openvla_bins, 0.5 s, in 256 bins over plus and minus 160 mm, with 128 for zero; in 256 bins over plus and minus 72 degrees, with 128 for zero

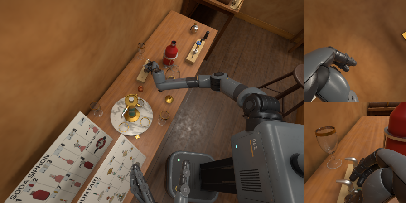R -40 -243 1178, -63 2 77, 50 -76 42, 26, tips 17 26 123, 25 69 124, 6 68 124, -13 40 66. L 21 153 370, -10 -93 36, 99 -4 15, 96, tips 17 13 122, 29 -106 123, 6 -107 125, -18 -107 121. Base. Camera 1012, 10 -43 -90

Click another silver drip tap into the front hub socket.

124 129 133 128 128 128 68 128 129 128 128 127 128 128 127 128 128 129 128 128 128 128 128 128 128 255 128 128 128 128 128 128 128 128 128 128 128 128 128 128 128
